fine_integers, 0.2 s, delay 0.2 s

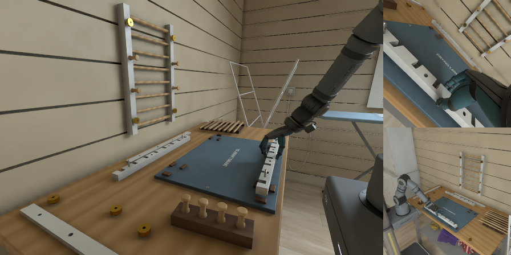R 309 -268 47, 0 3 -100, 100 0 0, 23, tips 14 24 105, 18 59 107, 4 60 104. Base. Camera 275 429 309, 45 -86 -24, -89 -46 0
30948,-26782,4693,-22033,-22046,-347,2265,1370,2433,10545,1760,5923,10656,384,5993,10419,0,0,0

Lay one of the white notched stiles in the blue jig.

30894,-26792,3729,-22024,-22046,-348,823,1575,4681,9779,1704,4536,10312,399,5434,10225,9,21,2
